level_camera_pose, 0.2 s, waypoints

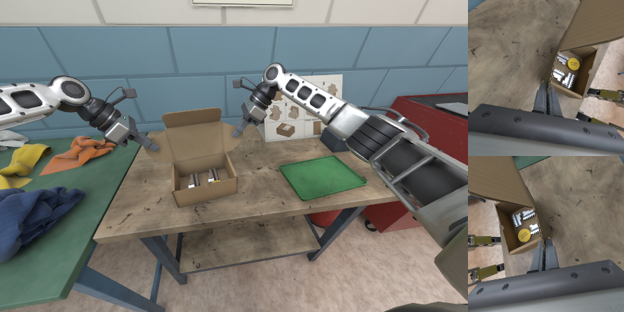R 6 282 468, -56 82 -10, -8 6 99, 2. L -247 282 390, 51 83 24, 51 -6 -86, 2. Base. Head -13 39. Camera 446, 0 63 77, 100 0 0
R501571367444582490492506599002 L438571347551583524551494414002 B500500500 E500500

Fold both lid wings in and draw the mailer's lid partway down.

R501570365445583500510507599004 L439570346546583531564493424004
